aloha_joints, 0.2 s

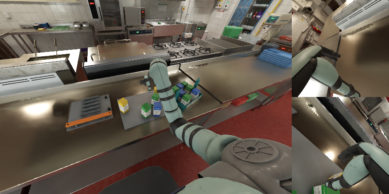R joints 42 12 4 107 57 -138 64, 541 -228 179, 0 -2 -100, 100 -7 0, 53, tips 13 6 104, 18 72 105, 3 73 105. L joints 130 113 -113 111 -133 95 -148, 420 504 335, 0 0 -100, -77 -64 0, 81, tips 13 10 103, 18 -89 104, 3 -90 105. Torso joints 296. Base. Head -22 41. Camera 109 -30 568, 65 -28 -71, -37 -93 3
[2.270, 1.966, -1.964, 1.929, -2.315, 1.658, -2.578, 1.00, 0.013, 0.010, 0.103, 0.018, -0.089, 0.104, 0.003, -0.090, 0.105, 0.739, 0.218, 0.066, 1.873, 1.002, -2.409, 1.122, 0.66, 0.013, 0.006, 0.104, 0.018, 0.072, 0.105, 0.003, 0.073, 0.105, 0.296, 0.000, 0.000, 0.000, -0.384, 0.716]

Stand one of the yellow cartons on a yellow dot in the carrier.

[2.269, 1.966, -1.965, 1.929, -2.314, 1.656, -2.578, 1.00, 0.013, 0.010, 0.103, 0.018, -0.089, 0.104, 0.003, -0.090, 0.105, 0.762, 0.226, -0.023, 1.847, 1.065, -2.341, 1.075, 0.66, 0.013, 0.006, 0.104, 0.018, 0.072, 0.105, 0.003, 0.072, 0.105, 0.297, 0.000, 0.000, 0.000, -0.381, 0.716]
